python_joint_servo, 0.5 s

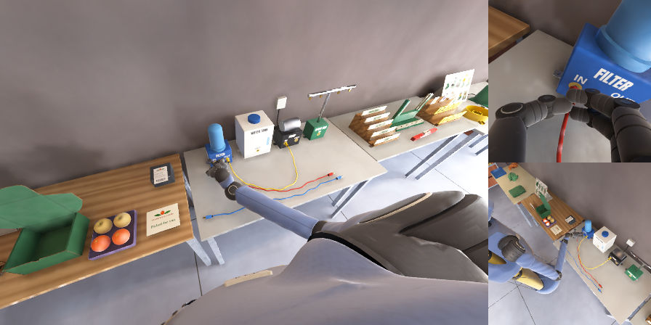R joints 11 22 -38 103 25 -57 92, 830 -151 56, 79 -5 -61, 16 -94 29, 0, tips 0 -8 156, 15 4 158, -15 11 160. Torso joints 877. Base. Head -24 49. Camera 125 -36 890, 60 -26 -76, -41 -91 0
arm.servo_j([0.188, 0.391, -0.662, 1.806, 0.428, -1.002, 1.610])
arm.gripper.move(0.000)
arm.move_thumb(0.000, -0.008, 0.156)
arm.move_index(0.015, 0.004, 0.158)
arm.move_middle(-0.015, 0.011, 0.160)
torso.move(0.877)
base.move(0.000, 0.000, 0.000)
head.move(-0.418, 0.856)

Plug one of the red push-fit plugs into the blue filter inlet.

arm.servo_j([0.185, 0.392, -0.666, 1.810, 0.435, -0.999, 1.608])
arm.move_thumb(0.000, -0.014, 0.158)
arm.move_index(0.015, 0.011, 0.160)
arm.move_middle(-0.015, 0.013, 0.159)
